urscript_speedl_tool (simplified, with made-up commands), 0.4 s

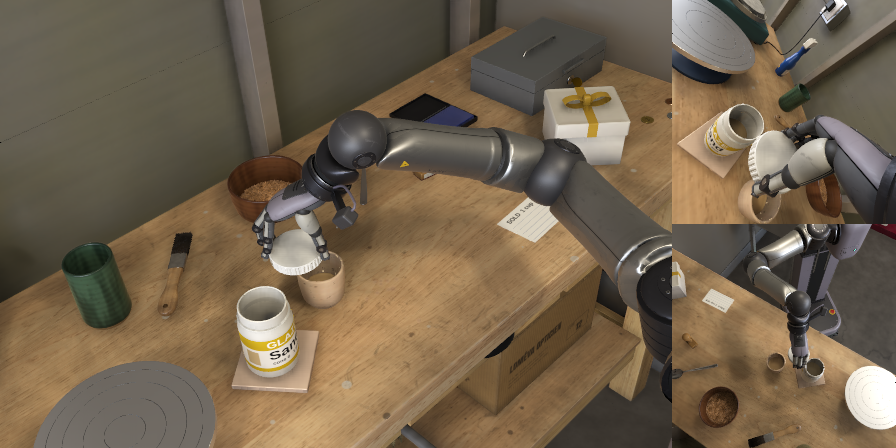R -115 671 755, 0 100 0, -98 0 20, 68, tips 12 -1 106, 18 80 107, 3 79 105, -11 78 102. Camera 1724, -6 64 77, 100 9 0

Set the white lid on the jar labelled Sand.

speedl(in_tool([0.102, 0.072, -0.009, -0.01, 0.01, -0.34]), a=5)
rq_move(87)
set_thumb([0.000, -0.002, 0.001])
set_index([-0.004, -0.001, 0.000])
set_middle([0.002, -0.001, 0.000])
set_ring([0.000, 0.000, 0.000])
